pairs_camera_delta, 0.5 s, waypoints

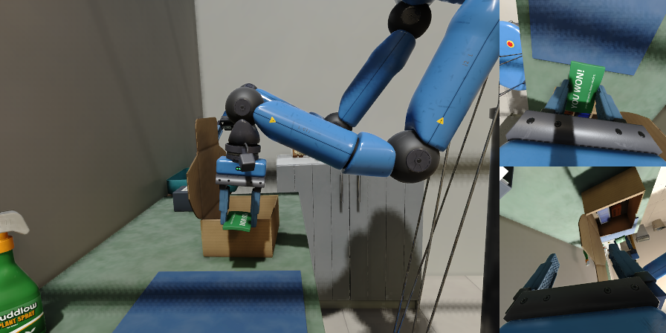R -67 -75 1058, -28 78 -57, 91 2 -42, 94. L -22 105 696, -6 98 18, -100 -7 6, 50. Base. Camera 329, -6 -99 -16

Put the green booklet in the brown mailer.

R: position x=+0 y=+1 z=+1 | L: position x=-11 y=-27 z=+107 rotation rx=+0.3 ry=+0.1 rz=+0.3 grip=-1 | base forward=+0 left=+0 turn_left=+0.0
